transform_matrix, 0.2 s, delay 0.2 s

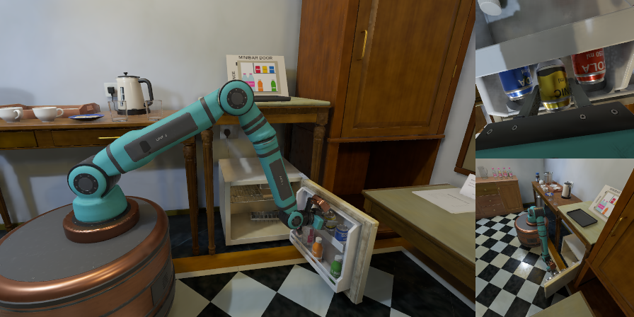R 919 -458 366, 92 -28 -26, 29 96 0, 52. Base. Camera 18 -961 967, 56 77 -31, 81 -59 0
matrix: -0.249 0.295 0.923 0.919 0.078 0.956 -0.284 -0.458 -0.965 0.001 -0.261 0.366; gripper: 0.052
base: 0.000 0.000 0.000

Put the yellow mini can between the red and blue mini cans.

matrix: -0.418 0.295 0.859 0.926 0.127 0.956 -0.266 -0.460 -0.900 -0.002 -0.437 0.344; gripper: 0.047
